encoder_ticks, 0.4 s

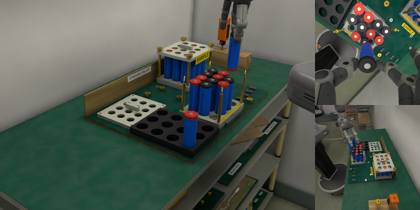R joints -61 13 -59 123 -2 58 10, 479 46 302, 3 -1 -100, 85 -52 3, 30, tips 0 -28 175, 30 94 176, 0 25 177, -30 108 170. Torso joints 838. Base. Camera -393 843 623, 77 -45 -45, -50 -87 2
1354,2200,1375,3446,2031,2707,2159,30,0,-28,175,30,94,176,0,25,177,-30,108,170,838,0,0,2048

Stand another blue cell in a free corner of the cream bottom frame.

1463,2234,1433,3437,2077,2678,1943,16,0,-2,165,30,94,176,0,-15,158,-30,109,170,838,0,0,2048
